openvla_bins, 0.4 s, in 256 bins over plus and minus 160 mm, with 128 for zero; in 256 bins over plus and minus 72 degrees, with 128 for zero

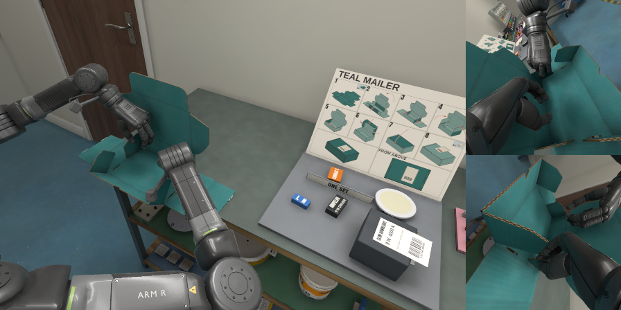R -159 57 853, 30 40 87, -77 -43 47, 0, tips 13 39 124, 23 50 124, 2 52 124, -10 43 56, -22 42 51. L -294 -41 868, 0 71 71, -94 -23 23, 28, tips 15 -25 124, 24 -68 125, 6 -68 125, -10 -40 65, -22 -39 59. Base. Camera 1441, 3 -76 -65

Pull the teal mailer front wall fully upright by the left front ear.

128 131 129 128 128 128 0 128 128 128 128 126 127 128 128 128 128 128 128 128 128 128 119 125 122 125 128 128 75 128 128 128 128 128 128 128 128 128 128 128 128 128 128 128 128 128 128
